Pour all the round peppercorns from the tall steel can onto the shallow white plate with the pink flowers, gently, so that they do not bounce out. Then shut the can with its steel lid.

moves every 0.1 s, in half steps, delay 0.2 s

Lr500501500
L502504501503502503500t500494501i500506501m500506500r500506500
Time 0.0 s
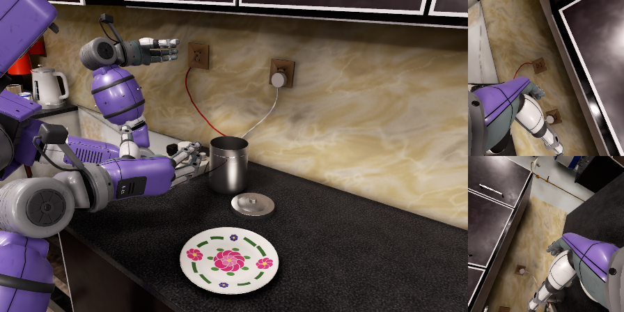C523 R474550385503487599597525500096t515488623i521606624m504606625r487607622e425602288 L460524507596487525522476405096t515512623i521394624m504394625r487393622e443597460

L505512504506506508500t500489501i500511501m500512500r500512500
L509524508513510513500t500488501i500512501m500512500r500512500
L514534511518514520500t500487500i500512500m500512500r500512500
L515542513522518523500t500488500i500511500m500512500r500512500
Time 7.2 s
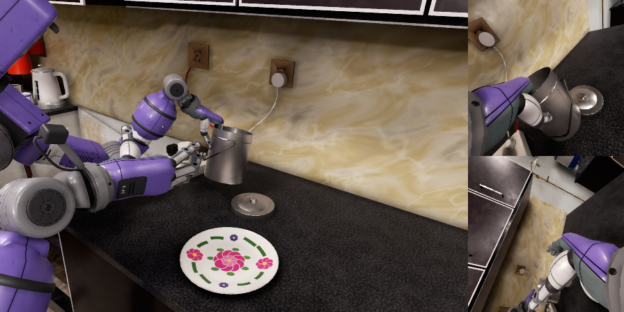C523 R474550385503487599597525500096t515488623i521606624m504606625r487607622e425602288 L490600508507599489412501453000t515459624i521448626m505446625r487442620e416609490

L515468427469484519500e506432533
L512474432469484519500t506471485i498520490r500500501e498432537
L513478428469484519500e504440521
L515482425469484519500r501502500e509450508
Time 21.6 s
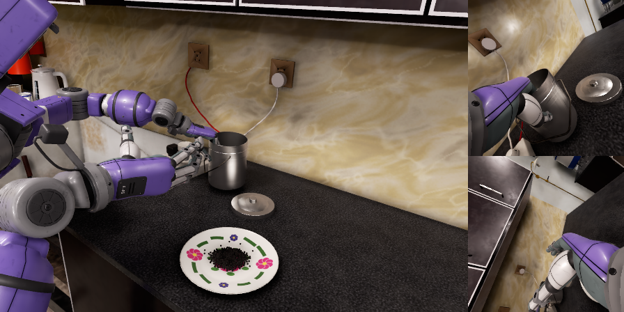C523 R474550385503487599597525500096t515488623i521606624m504606625r487607622e425602288 L488618522525596508408526470000t516459624i521447626m504447626r488447620e378573516

hold
L498498499501500498500
L500498500
hold
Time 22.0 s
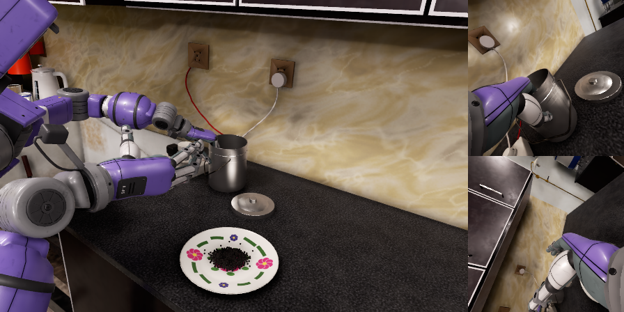C523 R474550385503487599597525500096t515488623i521606624m504606625r487607622e425602288 L488620522525596508408527470000t516459624i521447626m504447626r488447620e379574516

hold
L500500500t502474487m501505498r500504498
L500504500
hold
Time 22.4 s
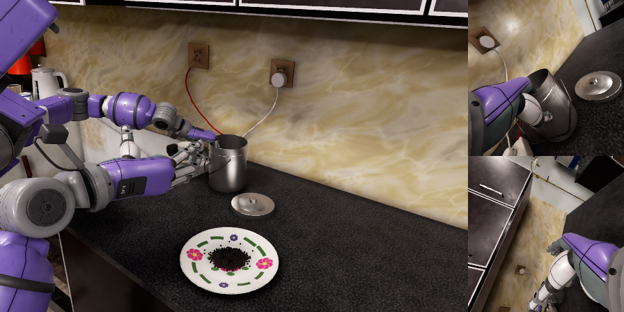C523 R474550385503487599597525500096t515488623i521606624m504606625r487607622e425602288 L488620522526596508408527470000t516459624i521447626m504447626r488447620e379574516

L498502499
L498502499501500498500
hold
hold
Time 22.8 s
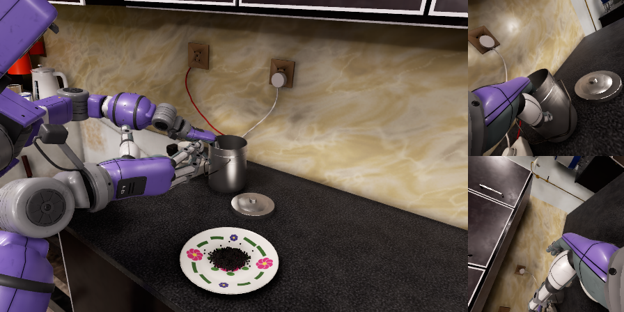C523 R474550385503487599597525500096t515488623i521606624m504606625r487607622e425602288 L488620522526596509409527470000t516459624i521447626m505447626r487447620e379574516

L500502500t501479491i498518491m500503498r501502499
Lt500493498i499506498m500501500r500501500
L500502500t500501500i499500500m500499500r500499500
Lt500501500i499499500m500499500r500499500
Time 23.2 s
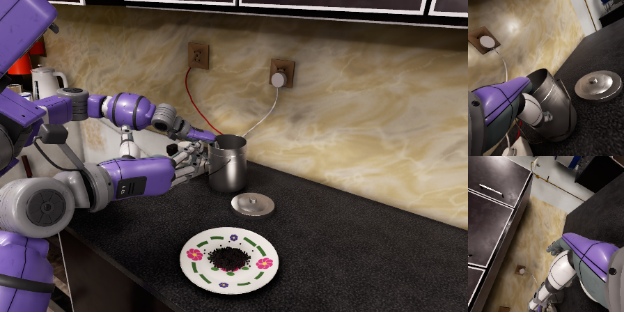C523 R474550385503487599597525500096t515488623i521606624m504606625r487607622e425602288 L488620522526596509409528470000t516459624i523447626m505447626r488447620e378574516

Lt500502500i500499500m500498500r500498500
Lt500502500i500498500m500498500r500497500
Lt500506500i500493500m500494500r500494500
Lt499507500i500488500m500493499r500492501
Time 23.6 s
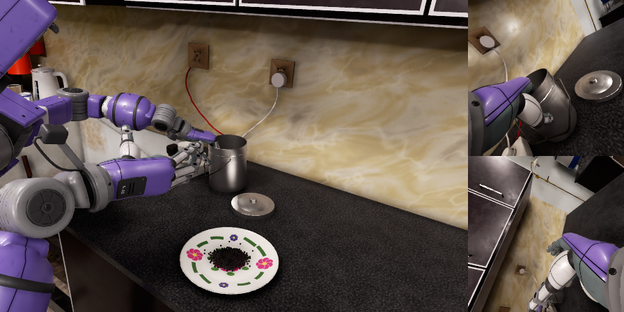C523 R474550385503487599597525500096t515488623i521606624m504606625r487607622e425602288 L488621522526596509409528470002t516462624i521444627m505445626r488445620e378574516

Lt499505500i499490499r500495501
Li499495497
Lt500502500i500501499m499498500r500498501
L500494500t500507500i500497500m499493500r500493501
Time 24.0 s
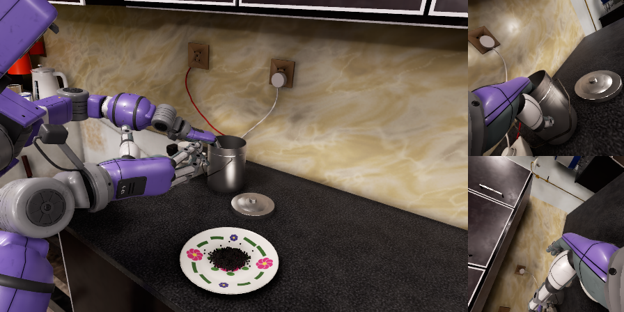C523 R474550385503487599597525500096t515488623i521606624m504606625r487607622e425602288 L488621522526596509409528470017t515468624i521434626m505438625r488438621e378574516

L500486500t500505500i500499501m500496500r500495500
L500470500t500509500i500494500m500492500r500492500
L500456500t500512500i500490500m500489500r500489500
L500440500t500512500i500488500m500488500r500488500
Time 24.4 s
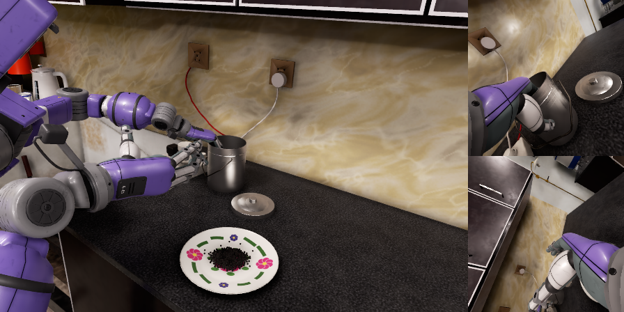C523 R474550385503487599597525500096t515488623i521606624m504606625r487607622e425602288 L488619522526596509409528470026t515473624i521432625m504433625r488432622e378574516

L500430500
L500424500t500504500m500496500
L500430500
L500444500
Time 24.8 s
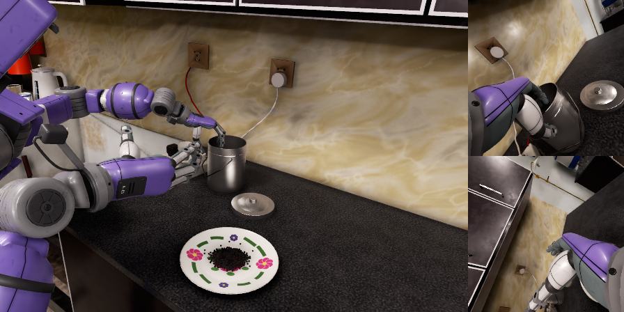C523 R474550385503487599597525500096t515488623i521606624m504606625r487607622e425602288 L488606522526596509409528470050t515485624i521420625m504421625r488420622e378572516

L500464500
L500482500
hold
hold
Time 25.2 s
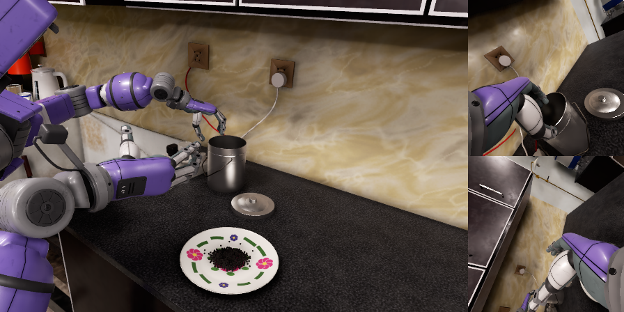C523 R474550385503487599597525500096t515488623i521606624m504606625r487607622e425602288 L488595522526596509409528470052t515486624i521420625m504420625r488419622e380572516

hold
Lt500501500i500499500m500501500
Lt500506501i499493501m500511495r500506498
Lt500515501i497484501m501529479r500523489
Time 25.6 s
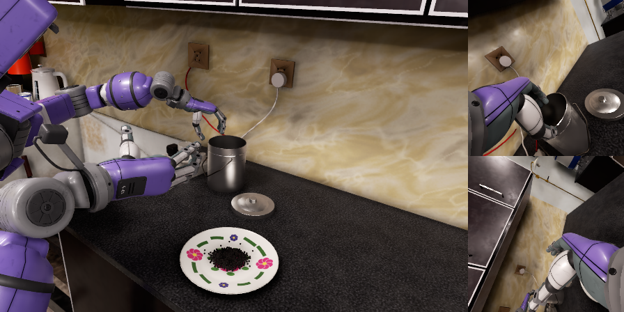C523 R474550385503487599597525500096t515488623i521606624m504606625r487607622e425602288 L488595522526596509409528470052t515486624i521420625m504420625r488419622e380572516

Lt500521500i495482500m502534460r502539465
Lt500519498i496483497m502523458r503532452
Lm501508475r502515459
Lm500502491r501502482
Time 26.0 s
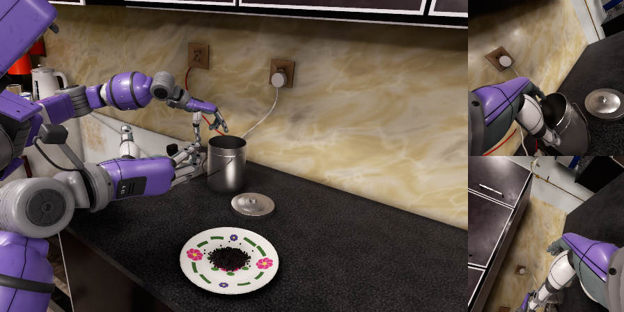C523 R474550385503487599597525500096t515488623i521606624m504606625r487607622e425602288 L488595522526596509409528470062t515505625i517401626m505453594r489454598e380572516

Lm500500495r500500494
Lr500500497
hold
L502498494497498500500t500496501i499511502
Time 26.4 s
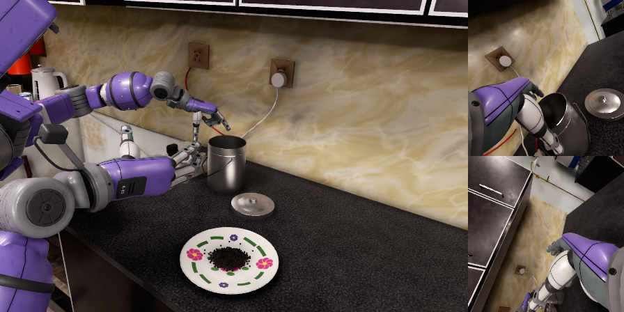C523 R474550385503487599597525500096t515488623i521606624m504606625r487607622e425602288 L488595522526596509409528470071t515512623i516394624m506457576r490460568e380572516

L506496477494492501500t500490501i499517502
L514494455490484500500t500488501i500516501
L523494428487474500500t500487500i500512500
L534500411483468499500t500488500i500511500
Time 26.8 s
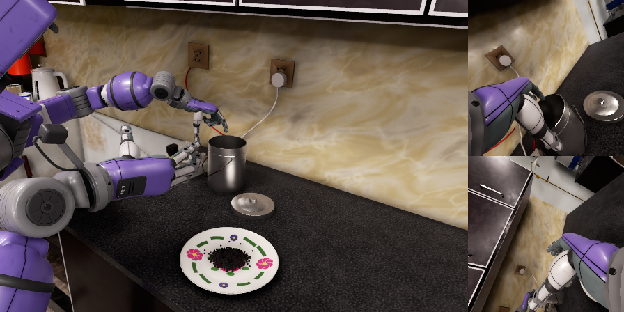C523 R474550385503487599597525500096t515488623i521606624m504606625r487607622e425602288 L489595519526596507410527466058t515505624i515408626m506457574r490460566e381572516

L542510410481466498500t500488500i500512500e580522478
L550522417481466498500t500488500i500510500
L558538426482466500500t500489500i500505500
L564554441482466500500t500498500i500504500
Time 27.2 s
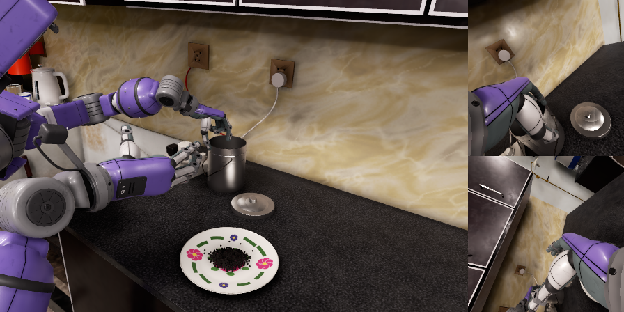C523 R474550385503487599597525500096t515488623i521606624m504606625r487607622e425602288 L496595501526596501421522443036t515490624i515423625m506457574r490460566e394576513

L564566459481466498500t501490499i502514498m500500498r500499498
L563580474481464498500t500499500i500501500m500500501r500499500
L559586491481464498500t500498500i500501500m500500501r500500501
L554588503481466498500t500501501i499493501e545530457
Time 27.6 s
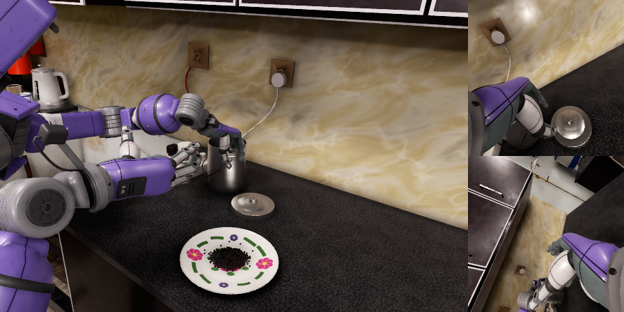C523 R474550384503487599597525500096t515488623i521606624m504606625r487607622e425602288 L510607490528596494438513423020t515480624i516433625m506457573r490460565e412583504

L550592515481468498500
L540580520486472499500t500499500
L529562518491480498500
L517538514496490499500
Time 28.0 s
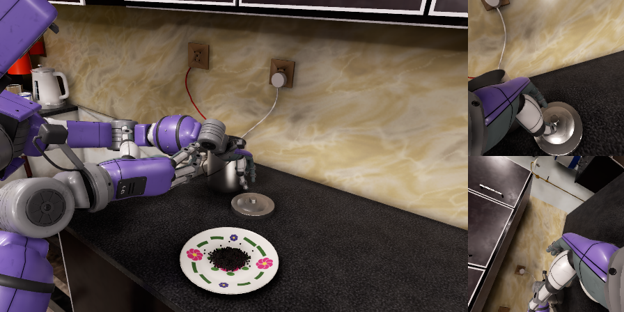C523 R474550384503487599597525500096t515488623i521606624m504606625r487607622e425602288 L521625491530595488458502409024t515480625i515427626m506457574r490460566e422590495

L506516508498496499500
hold
hold
L501510498
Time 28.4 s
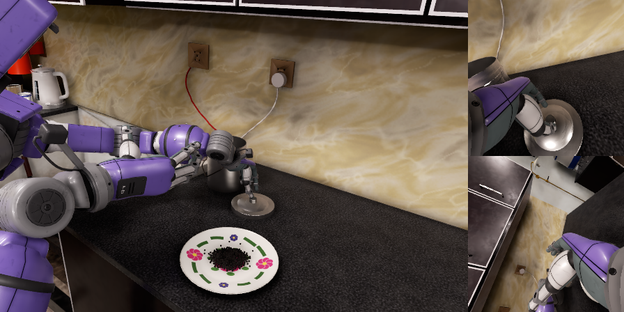C523 R474550385503487599597525500096t515488623i521606624m504606625r487607622e425602288 L524632493532594488465500406023t515480625i515427626m506457574r490460566e425594491

L501522498
L501526498
L501524498t500497500i500504500
L501518498t500495500i500506500
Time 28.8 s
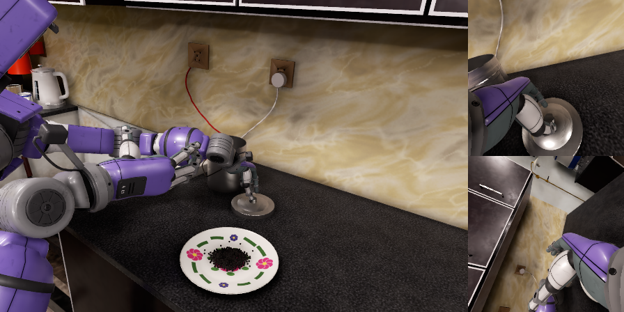C523 R474550385503487599597525500096t515488623i521606624m504606625r487607622e425602288 L524635493532594488465500406023t515480625i515427626m506457574r490460566e425595490

L500514500t500495500i500506500
Lt500495500i500506500
Lt500495500i500506500
Lt499495500i500507500
